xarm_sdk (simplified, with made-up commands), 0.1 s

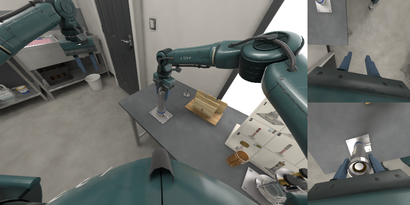R 558 -22 173, 0 0 -100, -71 -70 0, 58. L 540 320 329, 0 0 -100, -58 81 0, 40. Base. Head 3 45. Camera 111 4 551, 71 4 -70, 5 -100 0
right.set_servo_cartesian([557.9, -22.0, 172.9, -179.9, -0.2, -45.4])
right.set_gripper_position(448)
left.set_servo_cartesian([539.8, 320.3, 328.6, 179.9, 0.2, -144.5])
left.set_gripper_position(312)
base.move(0.0, 0.0, 0.0)
head.move(3.0, 44.7)

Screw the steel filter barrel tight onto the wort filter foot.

right.set_servo_cartesian([557.9, -22.1, 172.6, -179.9, -0.2, -38.9])
right.set_gripper_position(339)
left.set_servo_cartesian([539.8, 320.4, 328.6, 179.9, 0.2, -144.5])
